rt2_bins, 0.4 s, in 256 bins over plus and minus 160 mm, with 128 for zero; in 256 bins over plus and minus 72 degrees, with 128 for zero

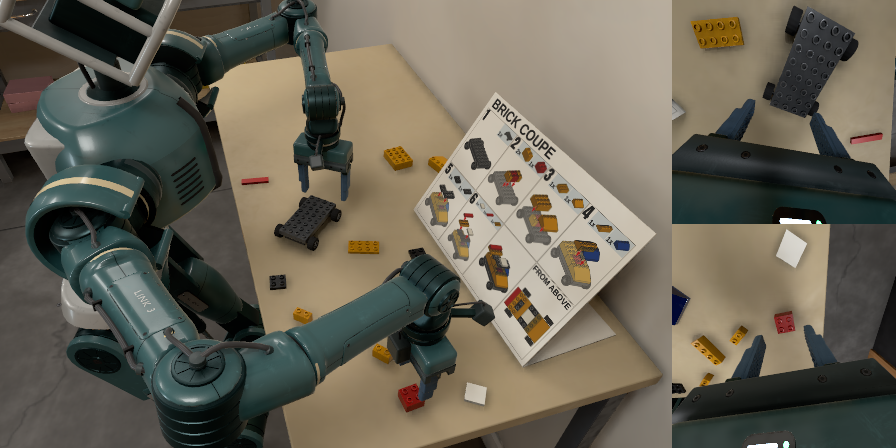R 486 -299 935, 1 0 -100, 39 -92 0, 54. L 340 143 931, 1 0 -100, -94 33 -1, 78. Base. Camera 376 -737 1661, -1 73 -69, 100 1 -1

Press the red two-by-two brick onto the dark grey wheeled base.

0 128 128 128 128 128 128 129 174 186 146 128 128 169 75 128 128 128
